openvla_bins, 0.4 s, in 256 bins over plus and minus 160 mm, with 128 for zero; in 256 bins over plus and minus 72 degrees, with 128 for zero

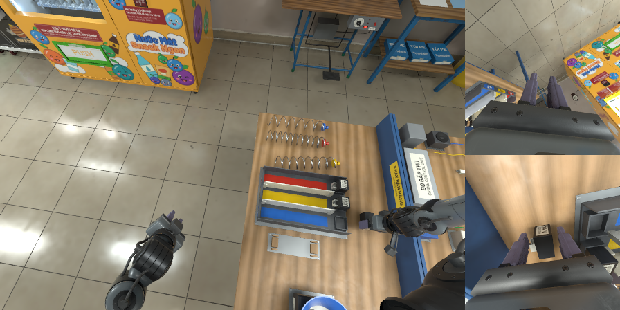R 537 278 862, 2 37 93, -99 -14 8, 58. L -184 203 702, -4 -15 99, -63 -76 -14, 24. Base. Camera 939, 0 -44 -90

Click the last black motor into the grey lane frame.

128 127 129 169 134 125 158 128 128 128 128 128 128 65 128 128 128
